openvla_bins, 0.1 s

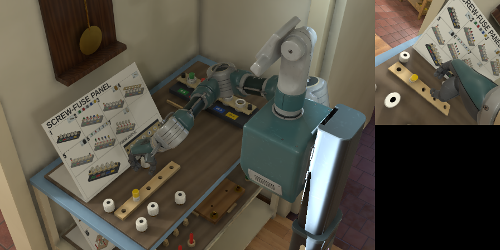R -140 142 1619, 1 74 67, -88 -32 36, 34, tips 15 22 124, 24 71 125, 7 72 125, -10 41 66, -21 40 59. Base. Camera 1309, 0 -74 -67

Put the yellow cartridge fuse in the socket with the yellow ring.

122 138 125 128 123 125 91 128 128 128 128 128 128 128 128 128 128 128 128 128 128 128 128 128 128
